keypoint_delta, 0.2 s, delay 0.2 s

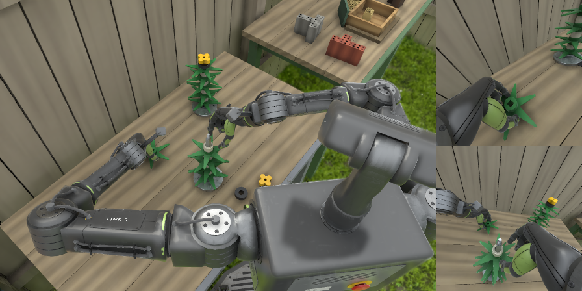R 13 766 600, -34 91 -21, -52 1 85, 26, tips 15 19 124, 15 76 126, 6 43 74, -10 41 65, -22 40 58. L -202 928 664, 32 92 22, 56 0 -83, 27, tips 15 -18 124, 15 -76 126, 6 -45 63, -10 -41 57, -22 -40 51. Base. Camera 1730, 2 80 60, 100 -2 0

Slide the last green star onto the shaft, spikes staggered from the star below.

R565536485522508505517509523t500494500i500506500m500500499r500499501l501499502 L521444515496500487527500469t501490498i501510499m500500500r500498499l500499499 B500500500
